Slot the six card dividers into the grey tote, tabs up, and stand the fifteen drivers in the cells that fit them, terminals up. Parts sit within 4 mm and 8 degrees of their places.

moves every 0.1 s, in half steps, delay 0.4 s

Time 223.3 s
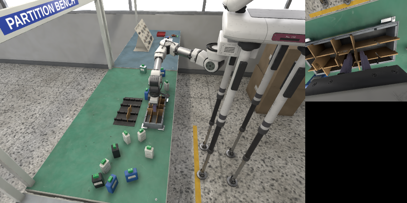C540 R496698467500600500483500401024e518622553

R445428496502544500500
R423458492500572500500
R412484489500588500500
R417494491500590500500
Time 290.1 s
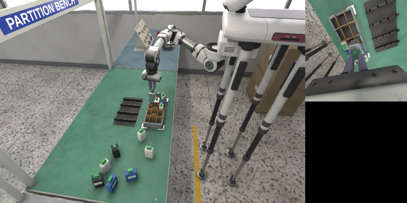C540 R493662469500600501403500524012e523600552

hold
R500498502500500500500
hold
hold
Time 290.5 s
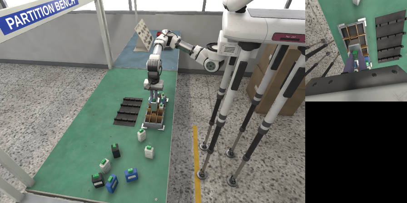C540 R495670459500600500401500516012e518604546

R502512500
R502524500
R502532498
R500528498
R502528500
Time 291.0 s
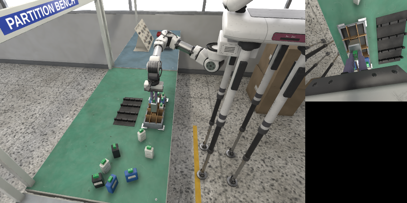C540 R495670459500600500401500516012e518605547

R502530500
R500540500
R500548500
R500548500
